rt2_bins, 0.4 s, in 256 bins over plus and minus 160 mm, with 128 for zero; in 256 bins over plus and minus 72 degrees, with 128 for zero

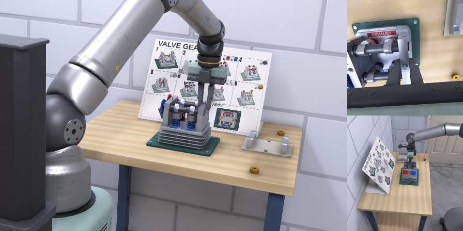R 642 -171 132, 0 0 -100, 0 -100 0, 15. Camera -807 -461 545, 92 24 -29, 28 -96 8

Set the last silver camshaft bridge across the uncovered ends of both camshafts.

0 128 128 127 128 128 128 184
